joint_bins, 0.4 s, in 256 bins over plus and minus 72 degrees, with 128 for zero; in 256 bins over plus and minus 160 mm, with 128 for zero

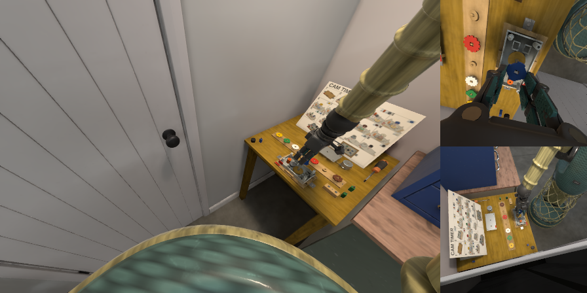R joints 151 1 -11 125 33 -23 99, 619 -281 906, 13 11 -99, -66 75 0, 37. Torso joints 564. Camera 129 15 1414, 69 12 -72, 17 -98 0

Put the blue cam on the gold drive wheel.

128 128 129 128 128 129 128 77 128
